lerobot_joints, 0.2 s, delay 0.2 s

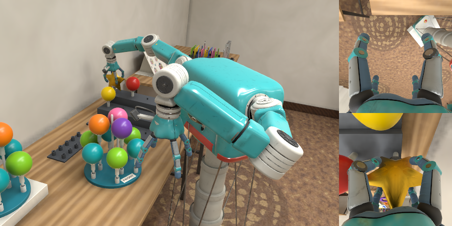R joints 26 98 -58 45 -74 75 -131, 208 -850 940, -19 -16 -97, -5 -98 17, 79, tips 0 -47 123, 46 0 123, 0 46 123, -47 0 123. L joints 79 70 -42 99 -79 116 -40, 439 331 1154, 0 0 -100, 0 -100 0, 126, tips 0 73 123, 73 0 123, 0 -73 123, -73 0 123. Torso joints 458. Base. Camera 753 918 1602, -43 -79 -43, -89 44 7
{"right_j1.pos": 26.2, "right_j2.pos": 98.4, "right_j3.pos": -57.8, "right_j4.pos": 45.1, "right_j5.pos": -73.7, "right_j6.pos": 75.0, "right_j7.pos": -130.5, "right_grip.pos": 63, "right_thumb_x.pos": 0.0, "right_thumb_y.pos": -46.6, "right_thumb_z.pos": 123.1, "right_index_x.pos": 46.5, "right_index_y.pos": 0.0, "right_index_z.pos": 123.1, "right_middle_x.pos": 0.0, "right_middle_y.pos": 46.2, "right_middle_z.pos": 123.3, "right_ring_x.pos": -46.7, "right_ring_y.pos": 0.0, "right_ring_z.pos": 123.0, "left_j1.pos": 78.6, "left_j2.pos": 69.7, "left_j3.pos": -42.5, "left_j4.pos": 98.8, "left_j5.pos": -78.7, "left_j6.pos": 115.7, "left_j7.pos": -40.0, "left_grip.pos": 100, "left_thumb_x.pos": 0.0, "left_thumb_y.pos": 72.7, "left_thumb_z.pos": 123.1, "left_index_x.pos": 72.8, "left_index_y.pos": 0.0, "left_index_z.pos": 123.1, "left_middle_x.pos": 0.0, "left_middle_y.pos": -72.8, "left_middle_z.pos": 123.1, "left_ring_x.pos": -72.8, "left_ring_y.pos": 0.0, "left_ring_z.pos": 123.1, "t1.pos": 458.3, "forward.pos": 0.0, "left.pos": 0.0, "turn_left.pos": 0.0}

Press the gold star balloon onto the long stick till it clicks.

{"right_j1.pos": 26.3, "right_j2.pos": 98.4, "right_j3.pos": -57.8, "right_j4.pos": 45.0, "right_j5.pos": -73.8, "right_j6.pos": 75.1, "right_j7.pos": -130.5, "right_grip.pos": 55, "right_thumb_x.pos": 0.0, "right_thumb_y.pos": -41.6, "right_thumb_z.pos": 123.0, "right_index_x.pos": 41.5, "right_index_y.pos": 0.0, "right_index_z.pos": 123.1, "right_middle_x.pos": 0.0, "right_middle_y.pos": 41.2, "right_middle_z.pos": 123.3, "right_ring_x.pos": -41.7, "right_ring_y.pos": 0.0, "right_ring_z.pos": 123.0, "left_j1.pos": 78.6, "left_j2.pos": 69.7, "left_j3.pos": -42.5, "left_j4.pos": 98.8, "left_j5.pos": -78.7, "left_j6.pos": 115.7, "left_j7.pos": -40.0, "left_grip.pos": 100, "left_thumb_x.pos": 0.0, "left_thumb_y.pos": 72.7, "left_thumb_z.pos": 123.1, "left_index_x.pos": 72.8, "left_index_y.pos": 0.0, "left_index_z.pos": 123.1, "left_middle_x.pos": 0.0, "left_middle_y.pos": -72.8, "left_middle_z.pos": 123.1, "left_ring_x.pos": -72.8, "left_ring_y.pos": 0.0, "left_ring_z.pos": 123.1, "t1.pos": 458.3, "forward.pos": 0.0, "left.pos": 0.0, "turn_left.pos": 0.0}
